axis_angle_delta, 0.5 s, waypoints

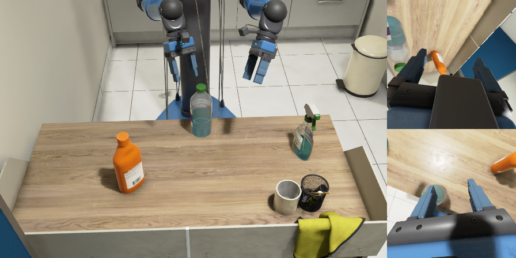R 568 -44 318, 46 18 -87, 51 -85 10, 61. L 605 180 329, 53 -32 -78, 84 20 50, 94. Camera 1665 -28 1169, -70 0 -71, 3 100 -2

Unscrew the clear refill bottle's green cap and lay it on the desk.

right position: -0.4 1.2 -0.4; rotation: 0.45 -0.67 -0.59 0.9
left position: -6.0 -3.9 -5.9; rotation: 0.41 -0.45 -0.80 53.3
